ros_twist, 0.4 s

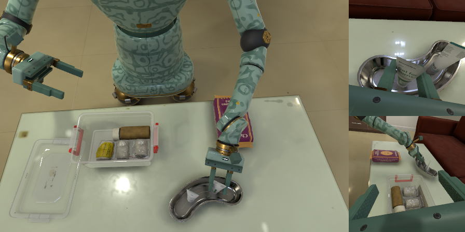R 514 -198 310, 29 89 -35, 91 -15 38, 110. L 784 213 74, 75 -23 -62, -31 -95 -1, 35. Camera 924 75 798, -50 2 -87, 7 100 -1

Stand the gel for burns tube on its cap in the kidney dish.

right_twist: {linear: {x: 0.000, y: 0.000, z: 0.000}, angular: {x: 0.00, y: 0.00, z: 0.00}}
right_gripper: {position: 0.110}
left_twist: {linear: {x: 0.001, y: 0.000, z: -0.002}, angular: {x: 0.00, y: 0.00, z: 0.00}}
left_gripper: {position: 0.060}
